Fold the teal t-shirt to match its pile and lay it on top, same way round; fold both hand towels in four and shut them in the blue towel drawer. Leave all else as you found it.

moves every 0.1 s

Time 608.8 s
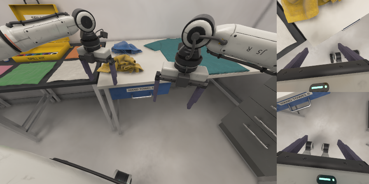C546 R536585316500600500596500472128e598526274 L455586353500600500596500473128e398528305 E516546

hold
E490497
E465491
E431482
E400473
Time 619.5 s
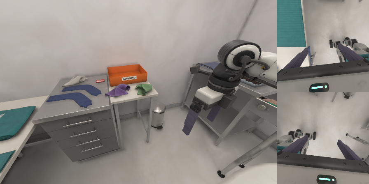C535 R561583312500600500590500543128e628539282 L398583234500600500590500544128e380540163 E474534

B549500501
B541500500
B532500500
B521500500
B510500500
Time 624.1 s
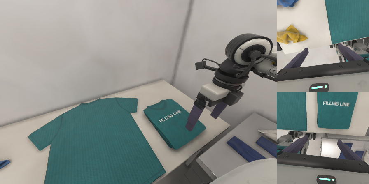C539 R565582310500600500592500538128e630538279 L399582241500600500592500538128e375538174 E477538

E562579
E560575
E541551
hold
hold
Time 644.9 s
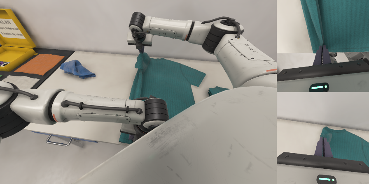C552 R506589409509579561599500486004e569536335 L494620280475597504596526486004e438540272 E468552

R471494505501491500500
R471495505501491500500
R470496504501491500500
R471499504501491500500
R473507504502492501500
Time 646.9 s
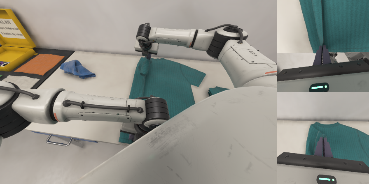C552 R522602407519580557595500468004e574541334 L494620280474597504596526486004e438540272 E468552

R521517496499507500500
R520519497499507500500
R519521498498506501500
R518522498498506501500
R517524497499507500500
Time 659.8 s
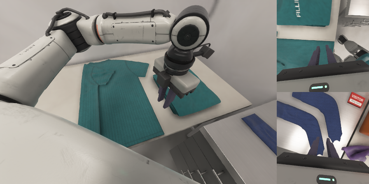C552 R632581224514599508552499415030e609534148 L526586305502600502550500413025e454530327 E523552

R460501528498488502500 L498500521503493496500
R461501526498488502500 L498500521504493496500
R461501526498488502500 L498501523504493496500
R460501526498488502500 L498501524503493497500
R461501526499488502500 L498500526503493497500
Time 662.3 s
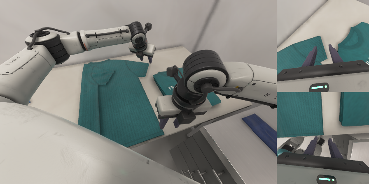C552 R530599286500600500599500512046e601538265 L515598396523581553592500460050e432541327 E523552

R486524506500490500500 L499520540507495497500
R489524504501491500500 L500523539506496497500
R493525503501492501500 L500525538506496498500
R496524502500493501500 L501524534505496498500
R498514501500496500500 L502516520503498499500
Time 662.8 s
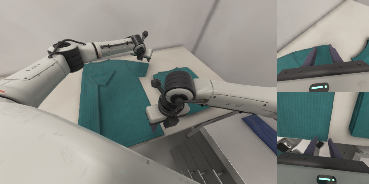C552 R524612288500600500596500528046e597545268 L514610417522574563595500467050e442550326 E523552

R499504500 L501505507
hold
hold
hold
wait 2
R499500501
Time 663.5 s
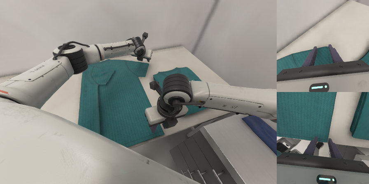C552 R524613288500600500596500529046e596546268 L515612418522573564595500468050e444551326 E523552

hold
hold
hold
R500506499 L500507499
R499513498 L500513499
R499516498 L500516498
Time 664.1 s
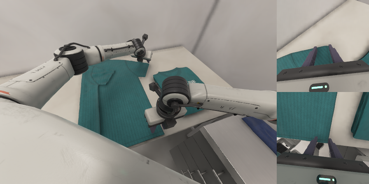C552 R523616288500600500596500529046e596547268 L515614418522573564595500468050e444552326 E523552

R499515498 L500516498e502503499
R499515499 L500516498
R499514499 L500513499
R499509499 L500509499
hold
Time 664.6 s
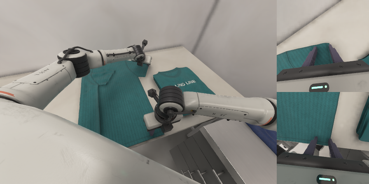C552 R523623287500600500596500529046e595551268 L515621418522573565595500468050e445554326 E523552

L499503499500500500500
hold
hold
R497501499500499500490 L496503501499500500490
R495501498500499500490 L493503502499500500490
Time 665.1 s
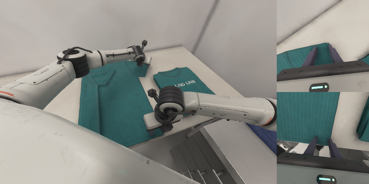C552 R522623287500600500596500530046e595551268 L514621418523573565595500468050e444555326 E523552

R496502498500500500490 L494503502500500501490
R498501499 L497503500500500501494
R500501500500500500491
hold
hold
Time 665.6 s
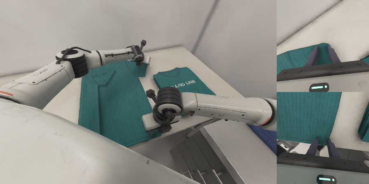C552 R521623287500600500595500530035e594551268 L513621418522573565595500468037e444555326 E523552

hold
hold
hold
R498501499500500499490 L496503501499500500490
R495501498500500499490 L493503502499500500490
R496502499500500500497 L493503502499499501495
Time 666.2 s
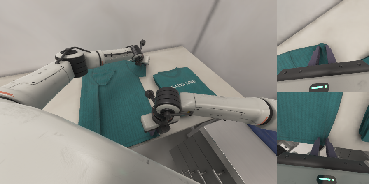C552 R520623286500600500595500530022e593551269 L512621419523573565595499467025e443555326 E523552

hold
hold
L499503500500500500500
hold
R500501500500500500497
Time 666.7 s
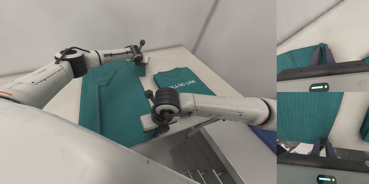C552 R520623286500600500595500530019e593551269 L511621419522573565595500468020e443555326 E523552

hold
hold
R497502499500500499492 L495503501499500501490
R495502498500500499492 L492503502499500501490
R496501498 L493503502500500500490
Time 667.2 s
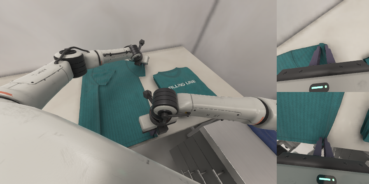C552 R518623286500600501595500530009e592551270 L510621419522573565595500468020e442554326 E523552

R499502499499501500495 L497503500500500500500
hold
L499503500499500501495
R500502500500500500500 L499503500499500501495
hold
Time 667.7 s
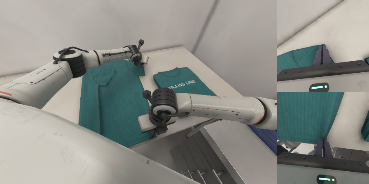C552 R518623286500600500596500530004e591551270 L509621419522573565595500468004e441555326 E523552

hold
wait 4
R499496499 L497489499499496500500
R499490499 L494475499499493500500
R498487499 L493467499499492501500
R497487499500500501500 L491469497499492501500
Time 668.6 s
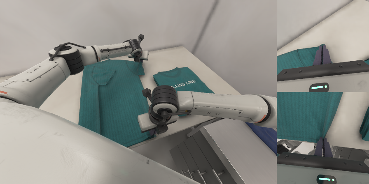C552 R518620285500600500596500529004e591549270 L507612419516574565597500476004e440551326 E523552

R495489499 L488471496499492500500e493484503
R494490498 L484473496499492500500e490483502
R493490498 L480474495498492500500
R493491498 L478477493498492500500
R492492497499500501500 L476479493499492500500
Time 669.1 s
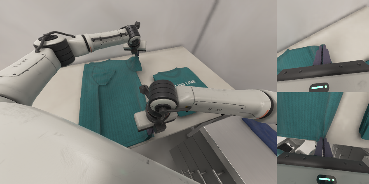C552 R514614284499600500596501530004e589547272 L498598416506575565600500491004e434543327 E523552

R491493497 L475480493499492501500
R490494497 L473483492499492501500
R490495497 L471485491499492500500
R489495497 L470488491498492500500
R489496496 L470491491498493500500
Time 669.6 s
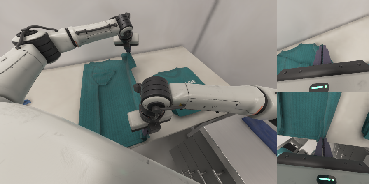C552 R509611283498600499595502530004e585546274 L483589411497577564600500506004e424539325 E523552

R490497496 L469493491499493500500
R489498497500500501500 L468495491499492500500
R489499497 L468497490499492500500e482495494
R489500496 L468501490499493500500e480496492
R489500496 L468503490498493500500e480499491
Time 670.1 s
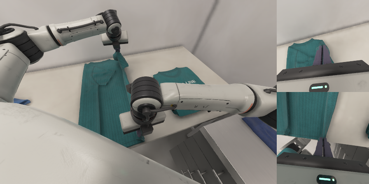C552 R503610281497600499595503530004e579546276 L466587406488578562598500519004e412537321 E523552

R488501496 L468505490498492500500e483499492
R489503497 L469507491499492500500
R489502497500500501500 L470508491499492500500
R490504496 L470511491498492500500
R490505496 L471514491498492500500
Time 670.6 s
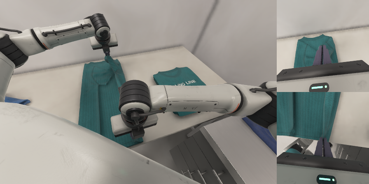C552 R497610279497600499595503530004e574547278 L449590401480579557594500533004e403538316 E523552

R490506497 L472517491499492500500
R491507498500500501500 L474520492499491500500
R492508498 L477522493499491499500
R493508498 L479525493499491499500
R494509498 L482527494499491500500
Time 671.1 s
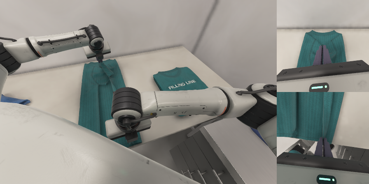C552 R492614278496600499595504530004e570549278 L435601397472581552588500548004e398541313 E523552

R495510498500500501500 L486529496499491500500
R497510499499500501500 L491531497499491499500
R498510499 L493529498499492499500e507506504
R499507500 L497518499499495500500
R500502500 L500506499
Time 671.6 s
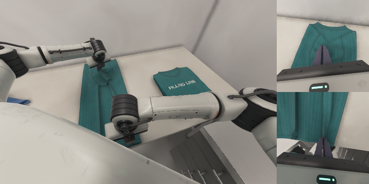C552 R490620277495600498595505530004e569552278 L430616395465582546580500560004e401545314 E523552

L500501499
hold
R500500500
hold
R500500500500500500520 L500500500500500499526
hold
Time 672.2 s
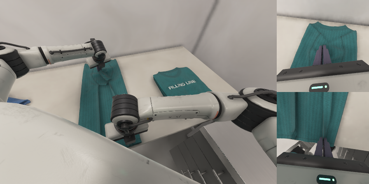C552 R490620277495600498595505530004e569552278 L430616395465582546580500560004e400545314 E523552

L500500500500500500500
hold
hold
hold
hold
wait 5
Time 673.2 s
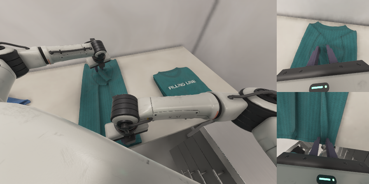C552 R490620277495600498595505530024e569552278 L430616395465582546580500560030e400545314 E523552

R491500497499500504500 L487501493
R483500494498500508500 L474501486
R479500492497500510500 L469501481
R478501493496500512500 L471501480
R477501493496500512500 L472501479
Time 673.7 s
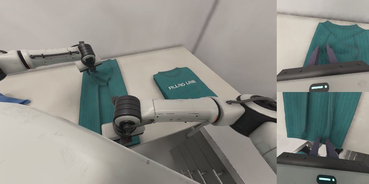C552 R481620274479597493593522529024e570556276 L417617387465582546580500560030e390544306 E523552

R477500493496500512500 L472499478
R479499493497500512500 L474497478
R485496495497500510500 L477495478499501500500
R497488499 L482486480498502499500
R510479504500500500500e509493500 L487477482498503499500
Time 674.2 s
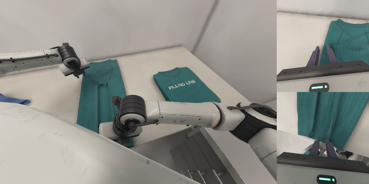C552 R474616272464593489588538528024e573562274 L405612375467583546581500559030e378539292 E523552

R520471507501500498500 L491470483498504499500
R524468508501500497500 L493468482497504499500
R525472507501500497500 L496472481497505498500
R525477505501500496500 L497480479496505498500
R525481503501500495500 L498484477495506498500
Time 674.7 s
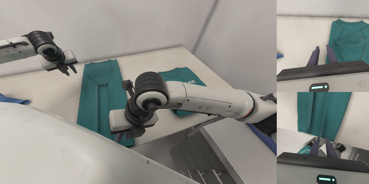C552 R487601275469595491590532528024e581553274 L402598364474586544586500551030e372534279 E523552

R524483503501500495500 L498486475494506498500
R524485503501500495500 L498487473494506498500e492499477
R525486502501500494500 L499487472494506498500
R526486502502500494500 L499488470494507498500
R527486503502500495500 L499489469494507498500
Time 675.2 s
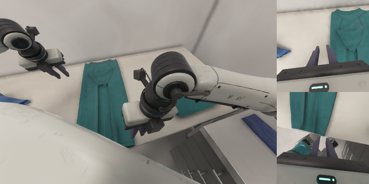C552 R501593276479598494593522529024e588544273 L401591349483591537592502539030e368532266 E523552

R527487502501500495500 L499489468494506498500
R527487501501500494500 L499490467494506498500
R527488501501500494500 L499491465494507498500
R528490501502500495500 L500492464494507498500e499502472
R529491500502500495500 L501493463494506498500e500505472
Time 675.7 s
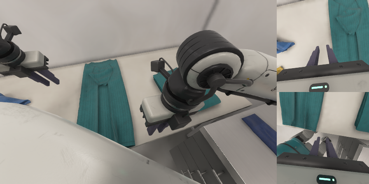C552 R516587277488599497595512529024e596538269 L401586330490595529596502527030e366531250 E523552

R530492499501500494500 L501494461494506498500
R530493499501500494500e518482487 L501495459493506498500
R531495499502500494500e519478485 L502496458493507498500
R532496499501500494500 L503498456494507498500
R529498498501500495500 L503499458495506498500
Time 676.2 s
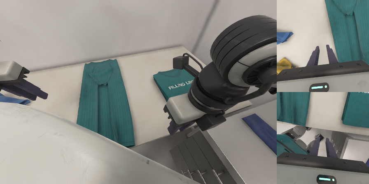C552 R533583277498600499596502529024e606530262 L402583307497598520599500515030e368533231 E523552

R518499498 L502500474496503499500
R506500500 L501500492
hold
hold
hold
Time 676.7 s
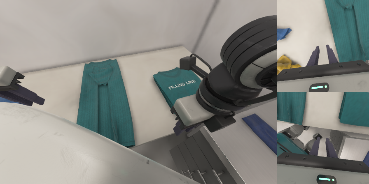C552 R536583276500600500596500529024e608530259 L403583303498598517599500513030e370533226 E523552

hold
R500500500 B499500503
B498500511
B496500523
L499500499 B493500536
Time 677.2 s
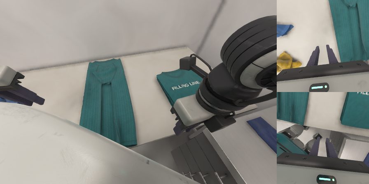C552 R536583276500600500596500529024e609530258 L403583303497598517599500513030e370533228 E523552

B490500547
B488499557
R499500500500499499500 L499500499 B487499564
B486499570
R500500500500500500500 B485499574
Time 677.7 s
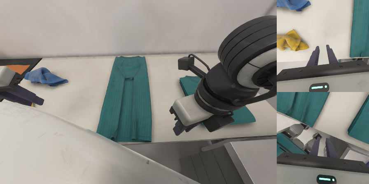C552 R536583276500600500595500530024e609530257 L402583302498598517599500513030e371533230 E523552

R500499500 B485499577
B485499576
B485499574
B486499570
B488499563
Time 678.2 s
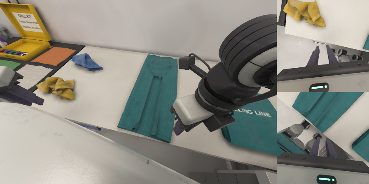C552 R536583276500600500595500530024e609530258 L402583302498598518599500513030e371533229 E523552

B489499555
B491500545
B493500534
L501500501 B496500523
R501501500 B498500511
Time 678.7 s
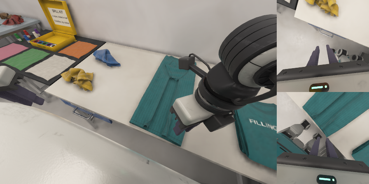C552 R536583276500600500595500530024e608530260 L403583303498598518599500513030e370533226 E523552

L501500501
hold
hold
hold
hold
E487502
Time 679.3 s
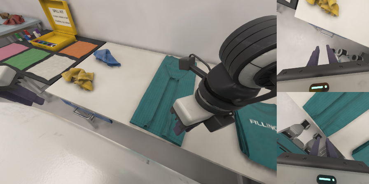C552 R536583276500600500595500530024e608530260 L402583302498598517599500513030e370533226 E523552

E460505
E432509
E418510
E426509
E451506
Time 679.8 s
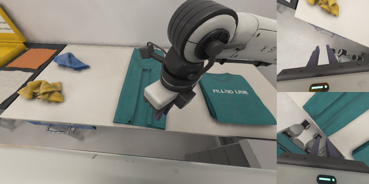C554 R519582286500600500580500560024e592529295 L384582266492598515589500546030e379532183 E503554

hold
hold
hold
hold
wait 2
R508502503500508501525 L509501518499507499520
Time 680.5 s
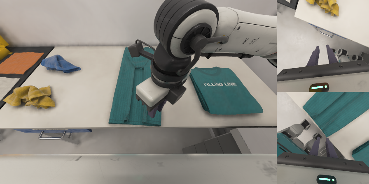C555 R516582287500600500576500565024e589529300 L383582259491598515586500551030e382532176 E500554

R516504506500516501500 L519502535498514498500
R519506508499519502500 L524503541497517498500
R518506507499518502500 L524503539497517498500
R517505506499518501500 L524504536498517498500
R515506507499519501500 L524504533498517498500
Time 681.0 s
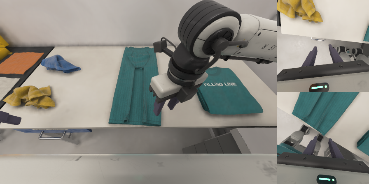C555 R525585290497600499593503537049e601532294 L394584279499599511597499523050e367529203 E500554

R513507507499519501500 L524505531498516498500
R511507505500519501500 L524505528498516497500
R509507504500518502500 L524505525498517497500
R506507503499518502500 L523505523498517498500
R504507502499519501500 L523506521499517498500
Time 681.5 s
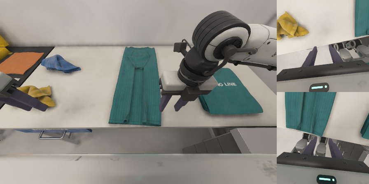C555 R531589293494600500600506502049e609534289 L408586294506600506600495492050e363532228 E500554

R501508501499519501500 L523506518500517498500
R499508501499518501500 L526507514501518499500
R499509501498518501500 L530508512501518499500
R498510501498518502500e504502497 L533509510501518499500
R498510501499518502500 L536510507501519499500e507503531
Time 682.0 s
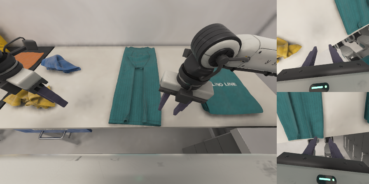C555 R530594294491600499594508467049e610536287 L423591302510599503591492459050e366536246 E500554

R498510501499519501500 L538511504502519499500
R497511501498519501500 L539510503502518498500
R496511502498518501500 L539511501501518498500
R495511502498518501500 L537511500501519499500
R495510502498518502500 L534512499501519499500
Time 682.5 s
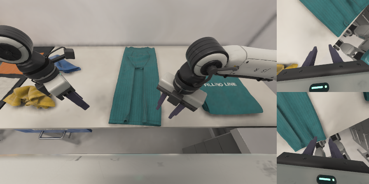C555 R528600295490599499576508436049e610540287 L444597303512599501570492429050e372539263 E500554

R496510502499518502500 L532512498501518499500
R496510502498519501500 L529511497502517499500
R495510501498519500500 L526510497502516499500
R494509501498518500500 L524511497502516499500
R493509500498518501500 L524511497502516499500e514504517
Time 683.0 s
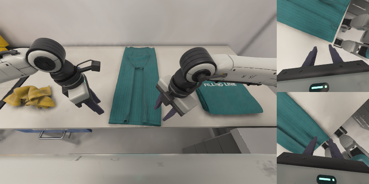C555 R526605295488599500549506413049e609543288 L459603301514599500544494410050e380544275 E500554

R493509500498518501500 L523511497503516500500
R492509500498518501500 L522511497503516500500
R491509500498519501500 L521512495502516500500
R491509499497519501500 L520511495502516500500
R491509499497518500500 L519511495502516499500
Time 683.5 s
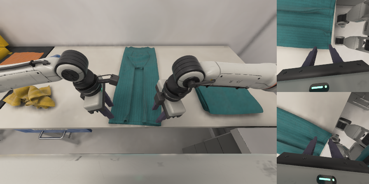C555 R521610295486599500516502401049e605547290 L471609299513599500514498401050e389547283 E500554

R491508499498517500500 L517511494502515499500
R494505500499511500500 L510507496502509500500
R498501500 L504502499501503500500
hold
hold
